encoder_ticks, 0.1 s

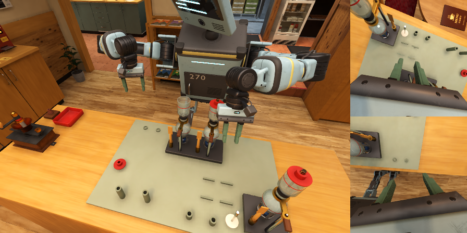R joints 138 69 -92 122 -69 104 -142, 373 -325 290, 1 1 -100, 30 -95 0, 72. L joints 134 26 -99 88 -91 83 -112, 593 130 289, 37 5 -93, 12 -99 0, 30. Torso joints 451. Base. Camera 1006 38 750, -71 -18 -68, -24 97 -1
3623,2836,996,3435,1258,3227,428,72,3568,2347,921,3047,1017,2997,774,30,451,0,0,2048

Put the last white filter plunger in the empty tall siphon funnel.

3623,2836,996,3435,1258,3227,429,72,3522,2336,900,2976,961,2943,750,30,451,0,0,2048
